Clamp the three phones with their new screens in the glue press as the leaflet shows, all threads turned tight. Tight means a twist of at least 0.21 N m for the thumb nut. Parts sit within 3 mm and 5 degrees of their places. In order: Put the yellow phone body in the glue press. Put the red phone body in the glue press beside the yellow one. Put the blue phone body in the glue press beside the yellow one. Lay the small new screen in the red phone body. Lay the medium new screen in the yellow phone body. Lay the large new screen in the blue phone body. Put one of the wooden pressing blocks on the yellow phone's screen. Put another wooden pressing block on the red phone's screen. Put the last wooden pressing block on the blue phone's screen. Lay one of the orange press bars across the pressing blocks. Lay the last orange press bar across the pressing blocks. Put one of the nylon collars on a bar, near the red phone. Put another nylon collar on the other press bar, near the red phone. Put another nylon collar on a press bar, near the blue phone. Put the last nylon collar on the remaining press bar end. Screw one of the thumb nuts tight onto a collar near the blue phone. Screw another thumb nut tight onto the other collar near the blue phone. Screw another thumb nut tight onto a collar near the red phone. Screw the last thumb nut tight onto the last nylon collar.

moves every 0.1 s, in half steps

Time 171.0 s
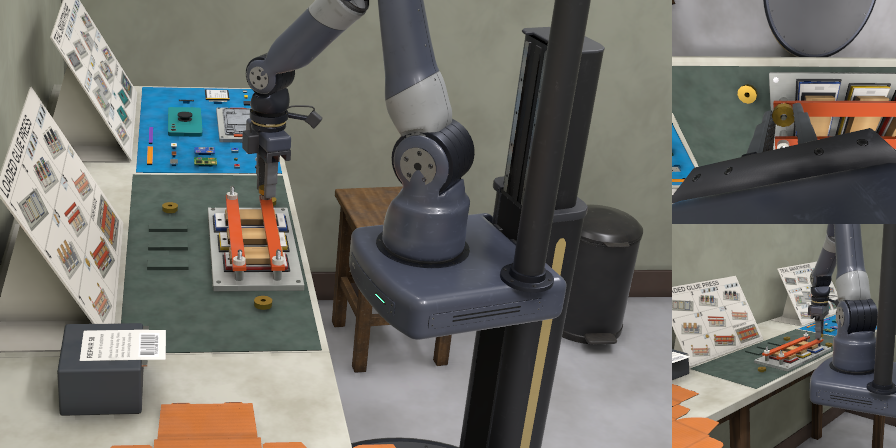C526 R481708717500600500533500406027e526582692

R502500500502612498500
R502500498502610498500
R502500498502610500500
R502500498502610500500
R502500498502612498500
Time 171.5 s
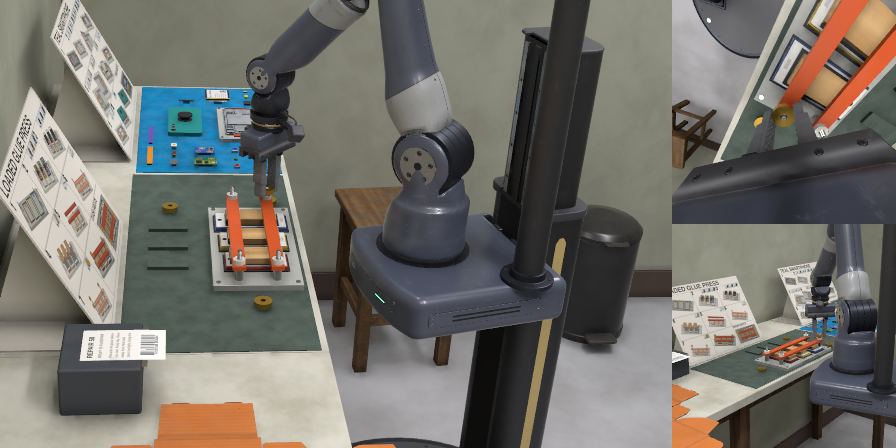C526 R481708717500600500443500418027e526582692

R500500498500612498500
R500500498500610498500
R500500498500612498500
R500500498500612498500
R500500498500610498500
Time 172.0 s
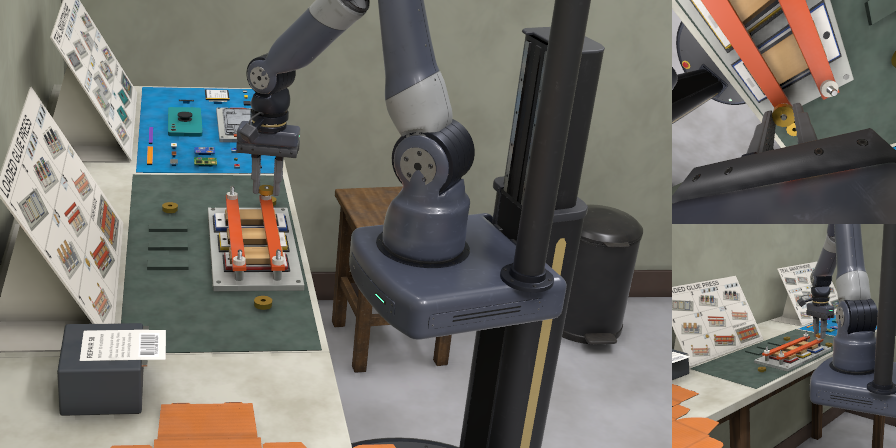C526 R482708717500600500402500519027e526582692

R500500498502598498500
R500500500502584500500
R500500500500550500500
hold
hold
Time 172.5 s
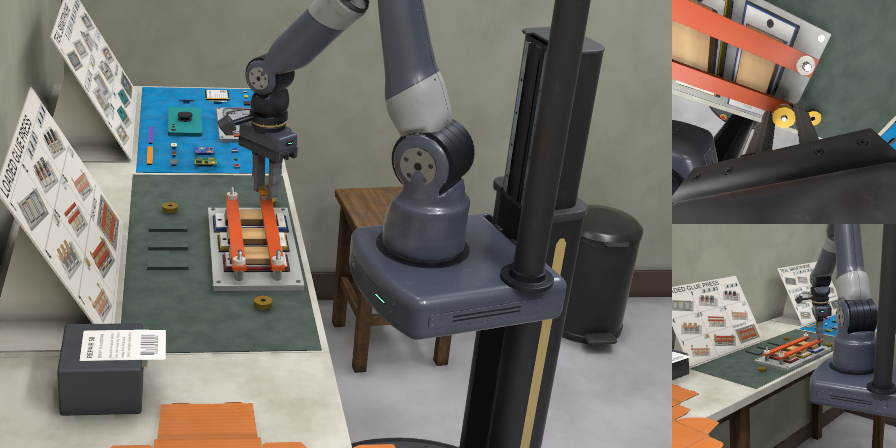C526 R481708717500600500428500569029e525582692

hold
R500498500500502500510
R500498500500502500509
R502498500500500500500
hold
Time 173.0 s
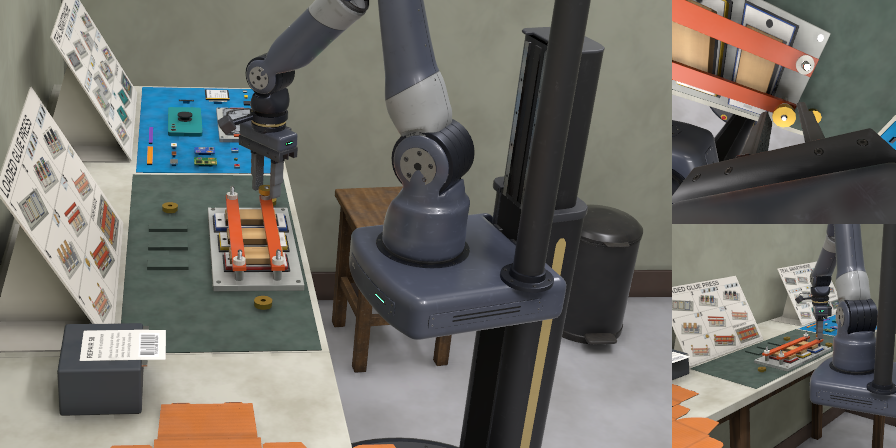C526 R482708717500600500428500570038e526582692

R500490500
R500472500
R500466506500486500500
R501472516500462500500
R502482524500442500504
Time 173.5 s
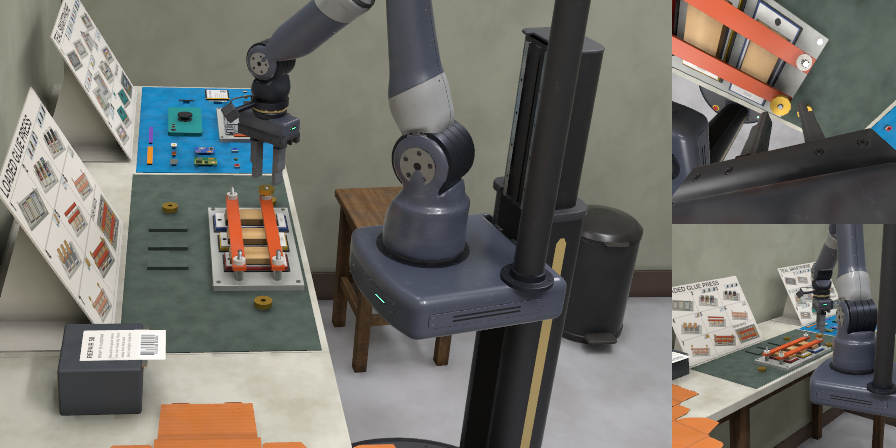C526 R482701719500600500416500555038e530581690

R502490528500434500500
R502498530498430500500
R503508532498428500500
R501522532500426500500
R502536530500428500500
